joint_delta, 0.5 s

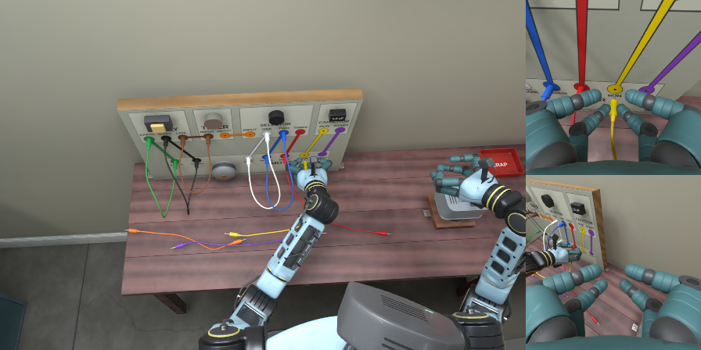R joints 16 30 29 135 68 -94 81, 469 -291 1140, 79 45 -43, 50 -87 0, 25, tips 19 -21 109, 19 21 110, -19 17 131, -19 -16 131. L joints 23 -9 -37 93 -33 -68 132, 611 3 940, 88 4 -47, 4 -100 0, 25, tips 19 20 109, 19 -21 109, -19 -11 132, -19 12 133. Torso joints 688. Base. Camera 29 167 1996, 46 -3 -89, -6 -100 0

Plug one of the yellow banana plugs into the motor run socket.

R500500500500500500500501t500500500i500500500m500500500r500500501 L538507490466517487525499t500499499i500500500m500513494r500486494 B500500500
